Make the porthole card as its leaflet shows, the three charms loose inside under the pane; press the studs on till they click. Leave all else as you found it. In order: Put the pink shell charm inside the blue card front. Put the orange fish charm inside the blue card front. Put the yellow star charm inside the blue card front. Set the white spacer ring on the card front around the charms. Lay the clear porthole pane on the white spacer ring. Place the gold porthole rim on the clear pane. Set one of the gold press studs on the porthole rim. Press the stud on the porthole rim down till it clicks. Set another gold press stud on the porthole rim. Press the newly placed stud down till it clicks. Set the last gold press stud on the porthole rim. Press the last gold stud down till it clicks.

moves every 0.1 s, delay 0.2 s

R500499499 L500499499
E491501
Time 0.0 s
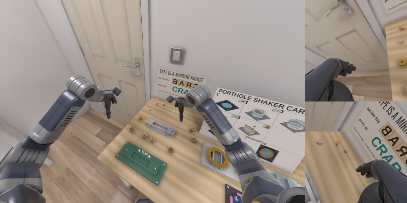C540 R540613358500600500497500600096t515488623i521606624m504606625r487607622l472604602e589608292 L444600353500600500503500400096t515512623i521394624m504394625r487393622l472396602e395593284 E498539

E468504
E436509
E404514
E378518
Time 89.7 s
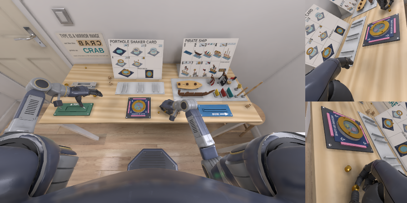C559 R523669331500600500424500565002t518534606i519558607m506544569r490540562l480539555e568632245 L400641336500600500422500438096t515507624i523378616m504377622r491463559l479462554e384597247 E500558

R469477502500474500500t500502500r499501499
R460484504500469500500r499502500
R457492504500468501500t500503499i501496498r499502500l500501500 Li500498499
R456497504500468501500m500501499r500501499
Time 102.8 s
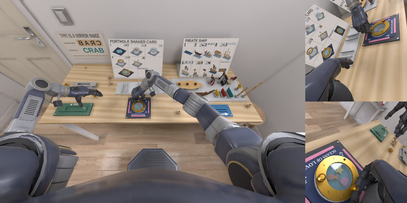C559 R474664351500600500404500473002t517534607i518557607m507544566r490541559l478541554e549601306 L400640335500600500422500438096t515507624i523377616m504377622r491463559l479462554e384597246 E500558

Rt500498500i500501500
Rt500497500i500503500
Rt500496500i500504500
Rt500492501i499509500m500500502r500500502l500500501
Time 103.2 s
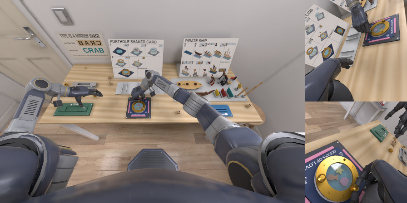C559 R474664351500600500404500473003t517533607i518558608m507544566r490541559l478541554e550602305 L400640335500600500422500438096t515507624i523377616m504377622r491463559l479462554e384597246 E500558

Rt500494500i499508500m500499505r500499503l500500502
Rm500500506r500498503l500500503
Rm500500505r500499503l500500502
Rl500500502
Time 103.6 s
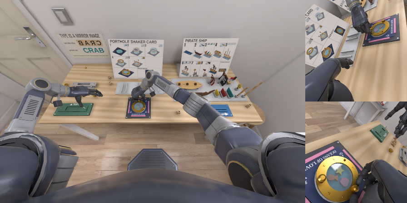C559 R474664351500600500404500473014t517526607i518566608m507544568r490541561l478540555e550602306 L400640335500600500422500438096t515507624i523377616m504377622r491463559l479462554e384597246 E500558

Rm500500502r500500502
Rr500500502
R501496499l501500501
R501492499l501499502
R503491500l500499501
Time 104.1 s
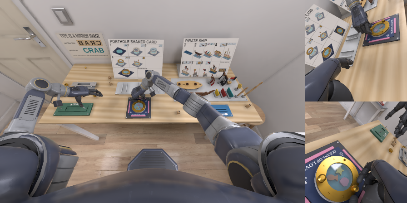C559 R474664351500600500404500473016t517525607i517568608m507544574r490540565l478540558e550602306 L400640335500600500422500438096t515507624i523377616m504377622r491463559l479462554e384597246 E500558

R506492500l500499501
R510494500
R515498501e510498501
R513501501
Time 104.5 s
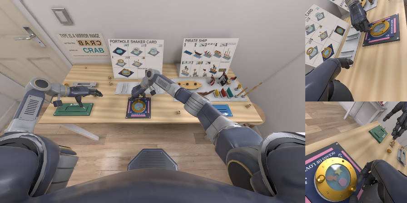C559 R475661351500600500404500473016t517525607i517568608m507544574r490540566l478539559e551601306 L400640335500600500422500438096t515507624i523377616m504377622r491463559l479462554e384597246 E500558

R507504500
R502506499
R501507499
R502509499
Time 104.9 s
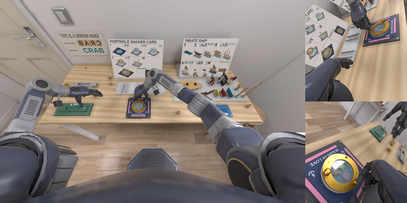C559 R479661352500600500404500473016t517525607i517568607m507544574r490540566l478539559e555601306 L400641335500600500422500438096t515507624i523377616m504377622r491463559l479462554e384597246 E500558

R503510499i499502503
R503511499
Ri499503504
Ri498504505
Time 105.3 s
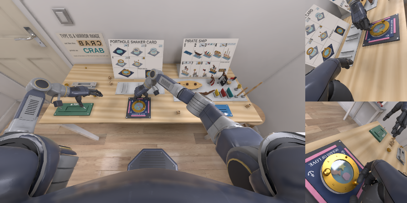C559 R479662352499600500404499473016t517525607i518567605m507544574r490540566l478539559e554602306 L400641336500600500422500438096t515507624i523377616m504377622r491463559l479462554e384597247 E500558

hold
Ri498505506
Li499500500m500501500
Ri498506507 Lt500501500i497504503m500520503r499500500
Ri498507507 Lt501503499i495511505m500554495r500500501l500500501
Lt501505499i494515507m501574466r500498505l501500502
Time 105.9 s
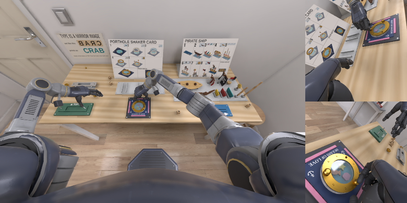C559 R479662353498600499404498473015t517525607i518566605m507544574r490540566l478539559e553602306 L400641336500600500422500438096t515507624i523377616m504378622r491463559l479462554e384597247 E500558

Ri498508507 Li495513506m502556454r500499505l500499504
Lt500503499m502526459
Ri497509508 Ll500499503
Lm500501493r500499501
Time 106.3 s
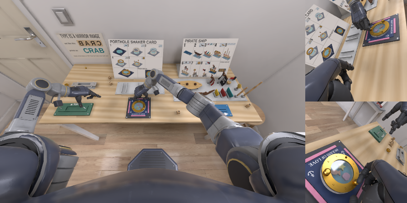C559 R479662353498600499404498473015t517525607i518566606m507544574r490540566l478539559e553602306 L400641336500600500422500438074t516512623i516392623m505454587r490461563l479462557e384597247 E500558

Ri497510508 Lm500501497r500499501
Ri497511507 Lr500499501
Lr500499501
Ri497512507 Lr500499501
hold
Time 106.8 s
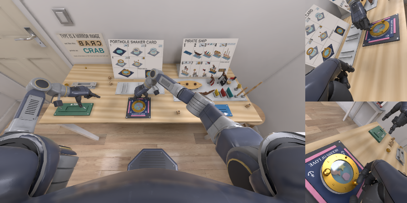C559 R479662353498600499404498473015t517525607i517567607m507544574r490540566l478539559e553602307 L400641336500600500422500438071t515512623i515396624m506457574r490460565l479461559e384597247 E500558

Ri497512507
R503511499i497512507 L501500502t500492502i500503501
R503504499i497513507 L503502511500495500500t500484501i500512501
R503495499 L505504523500488500500t500484498
R502486498 L509506535500480500500t500488495i500511498
R505479497 L511508544501472500500t500490489i500511489e504501522
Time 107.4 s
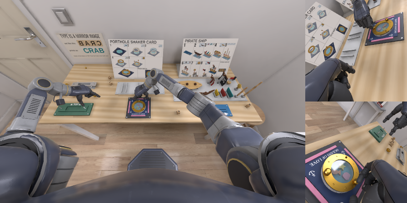C559 R480661353499600499404499473017t517525607i517570610m507544574r490540566l478539559e554601306 L401641339500600500425500434056t515501625i515404626m506457574r490460566l479461559e384597248 E500558

R522479495501502500500i501494496 L511508545501468501500t500489485i500513482
R542484492500505500500i502490495 L511506543501467501500t501488487i501511485
R555489489500507500500i502490495e546512481 L512506542501466501500t501488492i501509492
R558491489500508500500e545511476 L512507542501465501500t501493498i501504500
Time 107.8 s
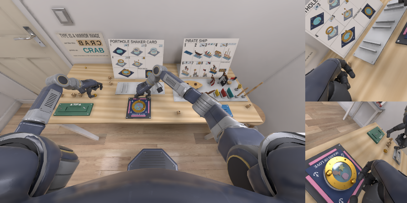C559 R487653351500600500403500475020t517525607i516576612m507544574r490540566l478539559e561602305 L405645358500600499459499409033t516486611i516421612m506457574r490460566l479461559e386598257 E500558

R558493490499508500500e540511473 L511507543501466501500t500498499i500504499m500500499r500500499l500500499
R558493489499508500500e535511471 L510508544501466501500i500503500m500499500r500500501l501500500
R559493489499509499500e531510468 L510510547501466501500t500499499i500505499m500500501l500500501
R559493489499510499500e527508467 L511510548501469501500t500498500m500500501r500500501l500500501
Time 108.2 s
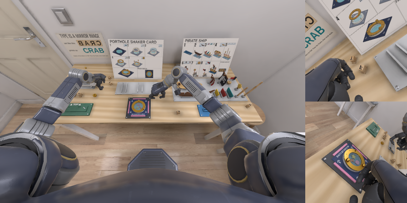C559 R511649347499600500401499487016t517525607i517569608m507544574r490540566l478539559e580607294 L409648377501600499510499400021t517478607i516427608m506457574r490460565l479461559e391597272 E500558

R559494490499510500500e524506468 L509511538501477501500t500496500
R559494490500510500500e521505469 L507512525501486501500t500498500i500502499m500500499r500500499l500500499
R559493489500511499500e518503470 L503508512501493501500i500501500
R558493489499511499500e515501472 L500502503t500501500i500502500
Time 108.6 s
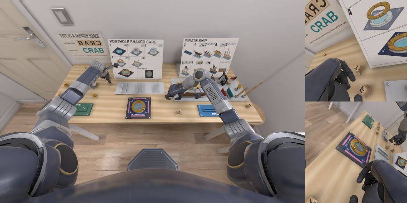C559 R537646342499600500400499503016t517525607i517569608m507544574r490540566l478539559e593612278 L413654395501600499548499412017t516476606i517431608m506457575r490460566l479461560e405594294 E500558

R558494489499510500500e513499475 Lt501498499i501504499m500500498r500500498l500500499
R558494489500510500500e513498477 Lt501499500i500499500m500500501r500500501l500500501
R559494490500511499500 Lm500500501r500500501
R558495490499510499500 Li499498501
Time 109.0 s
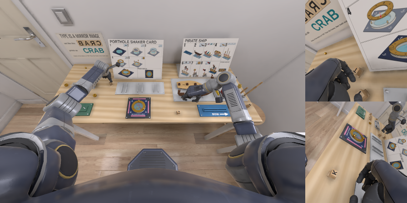C559 R563643338499600500402499519016t517525607i517569608m507544574r490540566l478539559e600613265 L413656398500600500551499414014t517475606i518434607m506457573r490460565l478461559e410593298 E500558

R558495489499510500500
R558494489500509500500e513490488
R558494490500509499500e515487490
R557495490500508499500e514485494
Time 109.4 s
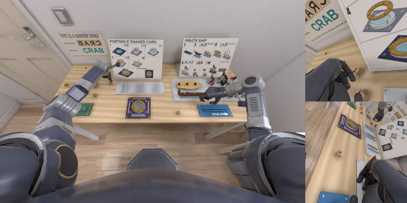C559 R589641333499600500406499535016t517525607i517569608m507544574r490540566l478539559e605612256 L413655398500600500551500414015t517474606i517432608m506457574r490460566l478461560e410593298 E500558

R555495490500507500500e513485497
R552497490500506500500e513484499 L500500499
R539502492500505499500
R526505495
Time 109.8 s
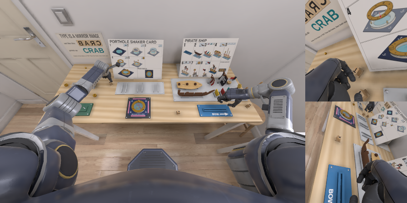C559 R614639330499600500411499546016t517525607i517569608m507544574r490540566l478539559e611606253 L413655398500600500551500414015t517474606i517432608m506457574r490460566l478461560e409593298 E500558

R513504497
hold
R499500499
hold
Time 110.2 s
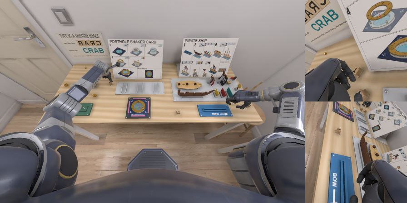C559 R625641328500600500413499549016t517525607i517569608m507544574r490540566l478539559e613602253 L413655398500600500551500414015t517474606i517432608m506457574r490460566l478461560e409593298 E500558

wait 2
L499500499
R498499500 L498500499
hold
L499499498
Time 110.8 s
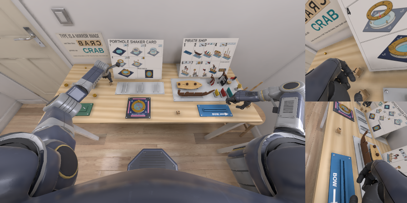C559 R624641328500600500413500548016t517525607i517569608m507544574r490540566l478539559e613602253 L413656398500600500551500414015t517474606i517432608m506457574r490460566l478461560e409593298 E500558

hold
hold
B501502500
B505507500
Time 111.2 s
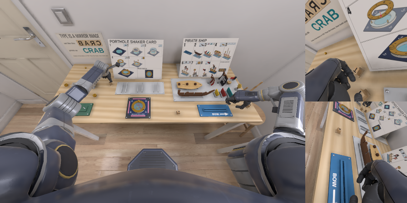C559 R624641328500600500413500548016t517525607i517569608m507544574r490540566l478539559e613602253 L413655398500600500551500414015t517474606i517432608m506457574r490460566l478461560e409593298 E500558

R498499499 B510516500
B516525500
B522533500
B526540500
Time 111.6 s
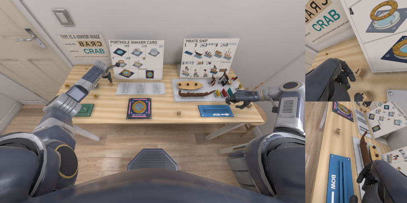C559 R623641329500600501413499549016t517525607i517569608m507544574r490540566l478539559e612602254 L412655398500600500551500414015t517474606i517432608m506457574r490460566l478461560e408593299 E500558

B530546500
B533550500
B535553500
B535554500
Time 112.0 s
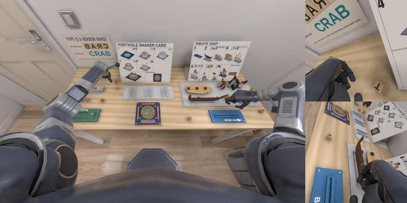C559 R623641328500600500413500548016t517525607i517569608m507544574r490540566l478539559e613602253 L412656398500600500551500414015t517474606i517432608m506457574r490460566l478461560e409593298 E500558

B535555501
B535554501
B533551500
B530546500
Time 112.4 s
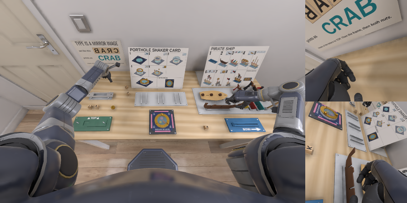C559 R624641328500600500413500548016t517525607i517569608m507544574r490540566l478539559e613602253 L413656398500600500551500414015t517474606i517432608m506457574r490460566l478461560e409593298 E500558

B527541500
B523534500
B517526500
B512518500
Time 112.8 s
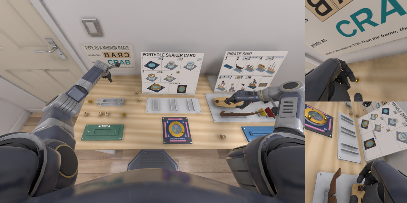C559 R624641328500600500413500548016t517525607i517569608m507544574r490540566l478539559e614602252 L413656397500600500551499414015t517474606i517432608m506457574r490460566l478461560e410593297 E500558

B506510500
hold
hold
hold
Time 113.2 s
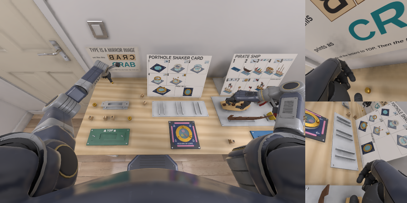C559 R624641327500600500413500549016t517525607i517569608m507544574r490540566l478539559e614602252 L413656397501600500551499414015t517474606i517432608m506457574r490460566l478461560e410593297 E500558

hold
hold
hold
hold
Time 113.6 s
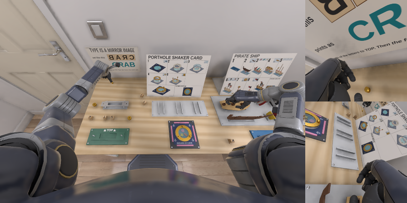C559 R624641328500600500413500549016t517525607i517569608m507544574r490540566l478539559e613602253 L412655398500600500551500414015t517474606i517432608m506457574r490460566l478461560e409593298 E500558

hold
hold
hold
L499509500500503500500
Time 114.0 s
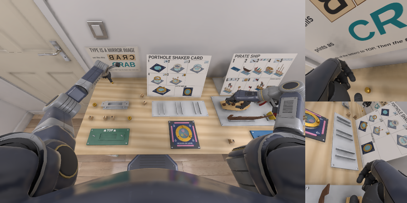C559 R624641328500600500413500548016t517525607i517569608m507544574r490540566l478539559e613602253 L413655398500600500551500414015t517474606i517432608m506457574r490460566l478461560e409593298 E500558

L499519502500505500500
L499524502500506500500
L499524501501506500500
L499521500
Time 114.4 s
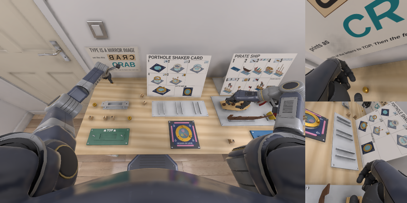C559 R624641328500600500413500548016t517525607i517569608m507544574r490540566l478539559e613602253 L413660398500600499548499412015t517474606i517432608m506457574r490460566l478461560e411594298 E500558

L500517499
L500509498
hold
Li500499500
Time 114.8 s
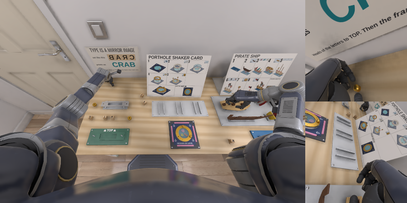C559 R624641328500600500413500548016t517525607i517569608m507544574r490540566l478539559e613602253 L413669399500600500543500410015t517474606i517432608m506457574r490460566l478461560e415597299 E500558

hold
Lt500496500i500504500
Lt500495500
hold
Li500504501
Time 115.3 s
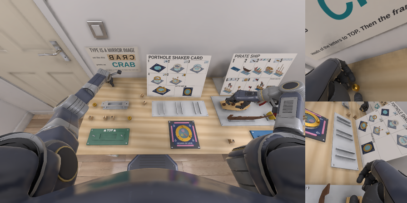C559 R624641328500600500413500548016t517525607i517569608m507544574r490540566l478539559e613602253 L412670399500600500543500410013t517473606i517433607m506457574r490460566l478461560e415597299 E500558

Li500504501
Lt500499501i500504501
Lt500498500i500505500
Lt500497500i501505500
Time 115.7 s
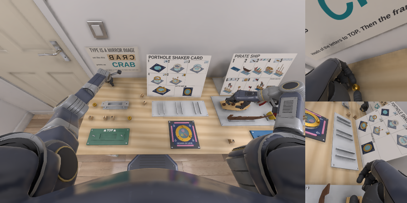C559 R624641328500600500413500548016t517525607i517569608m507544574r490540566l478539559e613602253 L412670399500600501543500410007t517469606i518438607m506457574r490460566l478461560e415597299 E500558

Lt500496500i501505500
Lt500501500i500500501
Lt500499499i500501499m500500499r500500499l501500499
Lt501497498i501504498m500500497r500500497l501500497
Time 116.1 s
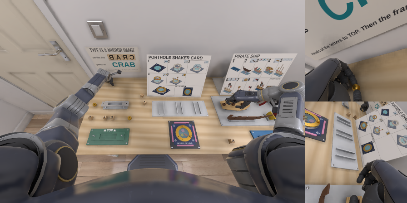C559 R624641328500600500413500548016t517525607i517569608m507544574r490540566l478539559e613602253 L412670399500600501543500410003t517467607i519441608m506457574r490460566l478461560e415597299 E500558

Lt501494497i501505497
L500497499m500500497r500500497l501500497
L500492499t500494498i500506498m500500497r500500497l501500497
L500481499500501500500m500500497
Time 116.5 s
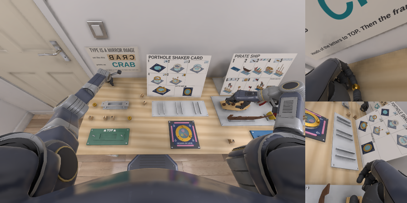C559 R624641328500600500413500548016t517525607i517569608m507544574r490540566l478539559e613602253 L412670399500600500543500410002t518466606i519442607m506457571r490460564l479461557e415597299 E500558

L502473496m500500497r500500497l500500498
L515473484500502500500m500500497r500500497l500500498e480498488
L530477471500503500500
L539484463499503500500m500500497r499499497l500499498
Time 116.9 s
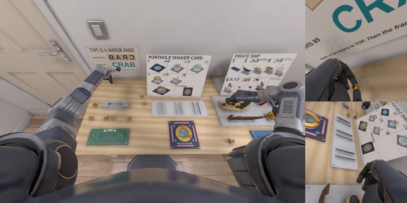C559 R624641328500600500413500548016t517525607i517569608m507544574r490540566l478539559e613602253 L414661398500600500542500409002t517466606i518442608m506456568r491460560l479461555e411596297 E500558

L543489460499503500500
L545493459499504500500
L545494459499505499500t501495498m500499498r500499499l500499499e498512486
L545493458499505499500e500510489
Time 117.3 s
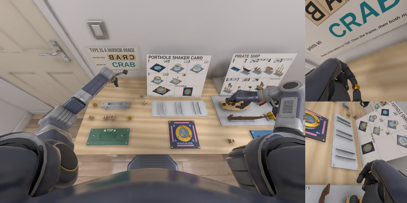C559 R624641328500600500413500549016t517525607i517569608m507544574r490540566l478539559e613602253 L431654382500600501537501407002t517466606i518442608m506456565r490460557l479460552e404601288 E500558

L545493458499504500500e504510492
L545493459499504500500m500499499r500498499l500499499e507510495
L545494459499505500500e509510498
L545495459499506500500e511509500
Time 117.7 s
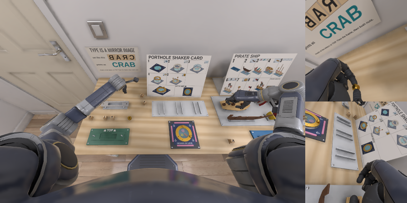C559 R624641328500600500413500548016t517525607i517569608m507544574r490540566l478539559e613602253 L451651364500600500531500405002t517466606i518442608m506455563r490459557l478459551e404606282 E500558

L545495459500506500500e514509503
L545497459500505500500e517509505
L545499458499505500500e521509507
L545501459499505500500e524510507
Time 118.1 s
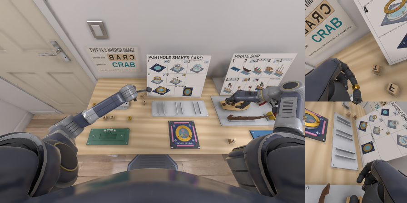C559 R624641328500600500413500548016t517525607i517569608m507544574r490540566l478539559e613602253 L472649346500600501523501403002t517466606i518442608m506455562r490457556l478458551e409610281 E500558

L544504459500505500500e527510507
L544506459500505499500e529509507
L544506459499505499500e533509507
L544506459499505500500e537509506
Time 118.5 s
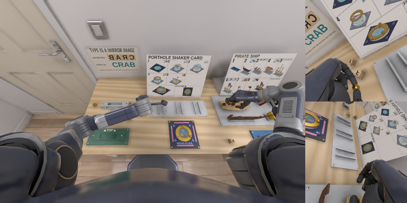C559 R624641328500600500413500548016t517525607i517569608m507544574r490540566l478539559e613602253 L492650328500600501516501401002t517466606i518442608m506455562r490457556l478458551e419615284 E500558

L544506459500505500500e540507505
L543506460500504500500e542505504
L543506460500504500500e544503502
L544507459500504499500e546501500
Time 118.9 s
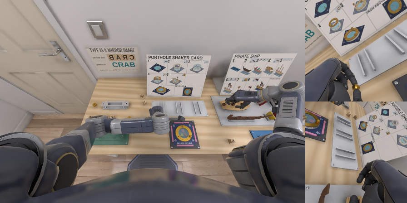C559 R624641328500600500413500548016t517525607i517569608m507544574r490540566l478539559e613602253 L512653311500600500508500400002t517466606i518442608m506455562r490457556l478458551e435619287 E500558

L543507459500504499500e547499498
L540507463500504499500
L534509468
L520513480
